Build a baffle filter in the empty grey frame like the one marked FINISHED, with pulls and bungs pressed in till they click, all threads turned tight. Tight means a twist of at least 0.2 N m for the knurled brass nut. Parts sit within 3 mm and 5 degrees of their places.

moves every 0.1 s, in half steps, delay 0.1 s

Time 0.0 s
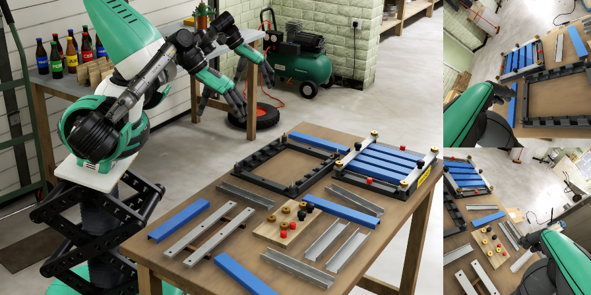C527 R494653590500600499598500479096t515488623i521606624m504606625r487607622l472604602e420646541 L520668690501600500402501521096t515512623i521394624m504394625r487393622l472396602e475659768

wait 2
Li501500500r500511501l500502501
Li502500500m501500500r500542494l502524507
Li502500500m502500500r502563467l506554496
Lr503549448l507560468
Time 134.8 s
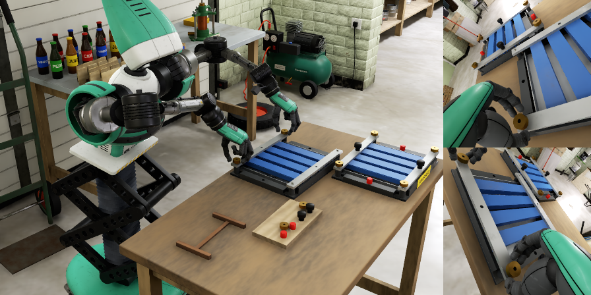C527 R506721655499600499599501514029t515525624i524569625m507569625r490540566l479539560e438650581 L552721710500600499403500522029t515475624i524431625m506431625r490459566l478461559e494670793

R503498496502420499500 L500500500502418499500
R502502499503424501500 L498502501503422501500
R504500500503426501500e500556482 L500502500504422503500e549454429
R502500499502424499500t500499500i500501500e514586488 L502500499504422503500t500499500
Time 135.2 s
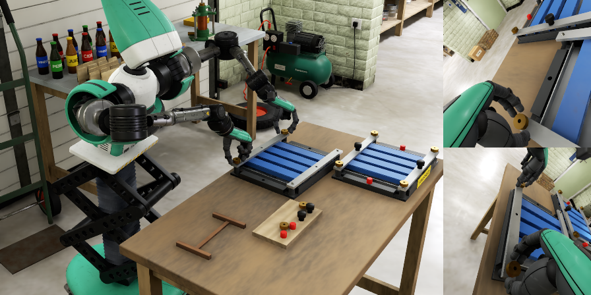C527 R506721655499600499573501569029t515525624i524569625m507569625r490540566l479539560e435657576 L552721710500600498408500462029t515475624i524431625m506431625r490459566l478461559e505662781

R500500500500414500500t500503500i500496500m500495500e527606499 L503498501503414501500t500495500i500504500m500504500
R499500498500402500500i500496500 L500500500503402501500
R500500500502414499500m500495500 L500500500503414501500t500495500i500504500m500504500
R501500502502442499500t500503501i500497501m500499500 L498502501501444502500t500499499i500499500m500499500
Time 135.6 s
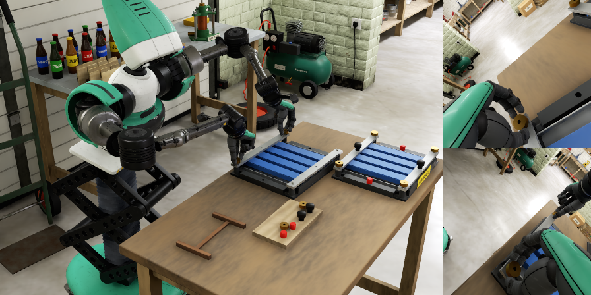C527 R506721654499600499524501597024t515527624i524566625m507566625r490540566l479539560e440672577 L552721710501600499444499417023t515472625i524434625m506434625r490459566l478461559e511658769

R499500503500478500500 L498500501501478502500t500493498i499502499m500503499r500500499l501500499
R498498501500510500500t500503499i500499499m499497499 L497498499501510502500t501485495i499506498m500507497r500500497l501500497
R497500499498546501500t501510497i499497498m499494498r500500497l501501498 L498498501500546500500t502479493i499509497m500509496e488496529
R500502500498580501500t502515495i499494498m499492497 L499498503500578500500t501481494i499508498m500509497r500500497l501500497
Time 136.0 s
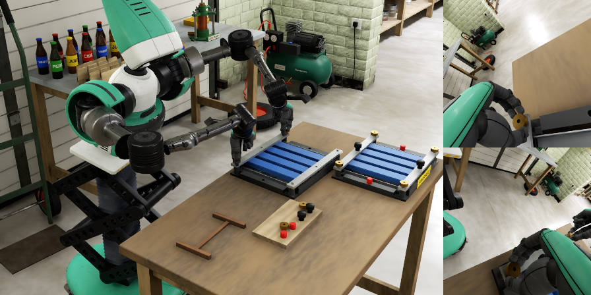C527 R506721654499600500503500600021t515528625i524564626m506564625r490540566l479539560e444675580 L552721710500600500462500408019t516469624i523436624m506435625r490459564l479461558e514658764

R498498501499594498500t502517495i499493498m500490496r500500497l501500497 L499498503500592500500r500500497
R498498501499590498500t502517494i499492497r500500497l500500497e467452481 L499498503500590500500l500500498
R501498502500584500500t502518494i499490497m500488496r500500497 L499498503498586501500r500500497l500500498e449524574
R500498500500582500500r500500497l500500498e497448506 L499498503498584501500l500500498
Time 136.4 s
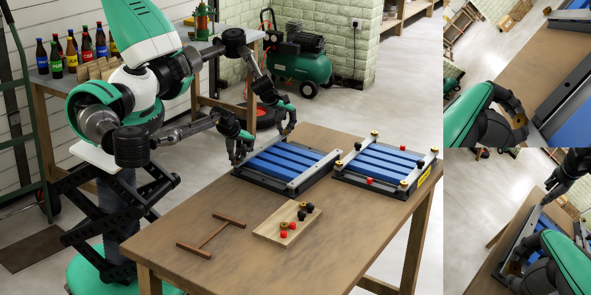C527 R506722655500600499561501579018t515531624i524563625m506563625r490540563l479539556e436667575 L552721710499600500415500447017t517468624i523437624m506436625r491460561l479461555e507661778

R500498500500582500500i498492498r500500497l501501498 L501498502499584498500r499499497l500499498
R498500501500588500500 L501500502499588498500
R500500500500598500500r500501497l500501498e547480538 L501500502498596501500
R501500502501602502500 L501500502498602501500t499482494r500499499l500499499
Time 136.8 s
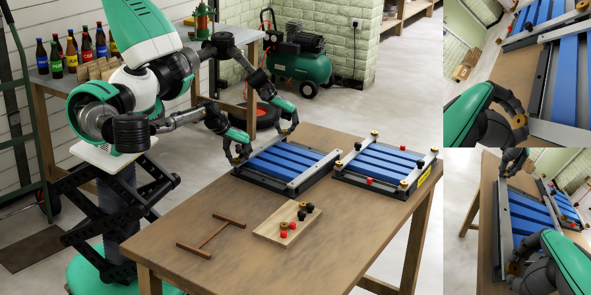C527 R506721655500600500596500528017t515530624i523563625m507563625r490540559l479540554e437660577 L552721710500600500400500507017t517468624i523437624m506436625r490459558l479460552e495668791

R501498502499600503500e566480562 L501500502497600499500
R500500500498596501500t501518494r499501499l500501498 L501500502498596501500
R500500500498596501500 L501500502498594501500t498482494r500499499l500499499
R500500500499596503500t501517495i499493498m499490496r500501499e558502571 L503500501498594501500
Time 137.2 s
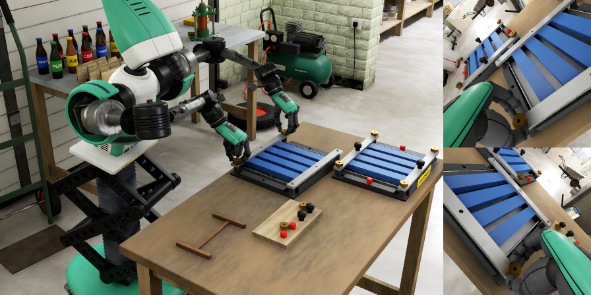C527 R507721655501600500590500456018t515530624i523562625m507563625r490541557l479541552e450656589 L552721710500600501431499572017t517468624i523437624m506436625r490458557l478459552e488673797

R500500500499598503500t501516495i499494498r500501499e551496575 L503500501498598501500
R500500500498602501500t500514496i499495498m499491496e542476584 L503498501496604502500
R500500500498606501500t500513496e530468579 L503498501496608502500
R500498500500606500500r500501500 L502498499498608501500t498484495i499506499m500508497
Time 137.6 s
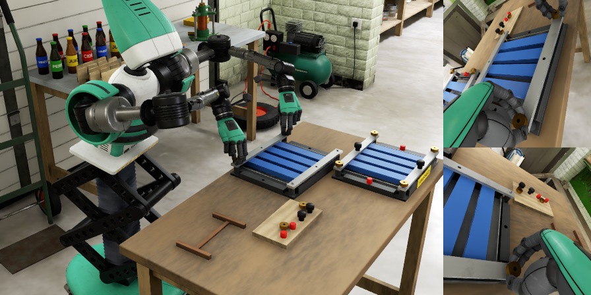C527 R507721655500600500536500407018t515530624i523562625m506562625r490542556l478542551e461654605 L552721711500600501497499600017t516468624i523437624m506436625r490457556l478458551e495670792

R500498500500584500500t500506499i500498500m500496499e522530534 L503498496498586501500t499493498i500503499m500504499
R500498500501554502500t501500500i500501500m501500500r500499500 L503498496498556501500t500501500i500501500m500501500
R498498501500528500500t501499500i500501500m500501500r500499500e507522505 L501498497500528500500t500501500i500499500m500499500
Rt501499500i500502500m500501500 L499498498500510500500t499501500i500498500m500498500
